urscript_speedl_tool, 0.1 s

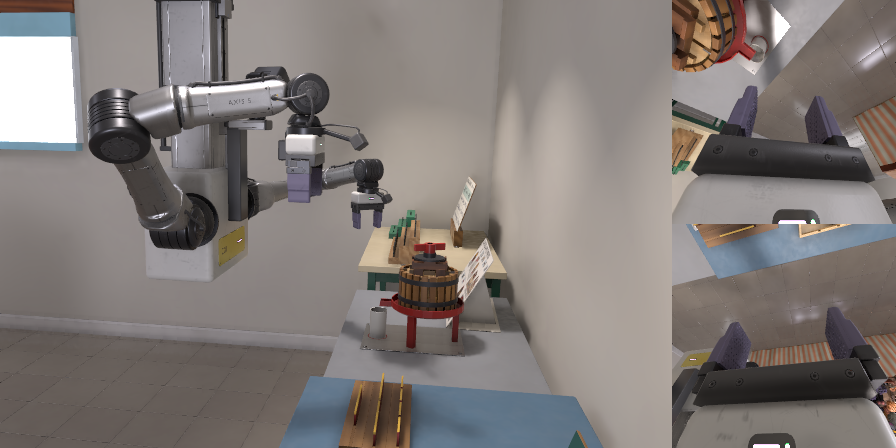R -53 134 1077, 0 100 0, -16 0 -99, 94. L 106 334 1884, 0 100 0, -92 0 -38, 60. Base. Camera 749, 0 18 98, 100 -2 0

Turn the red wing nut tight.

halt
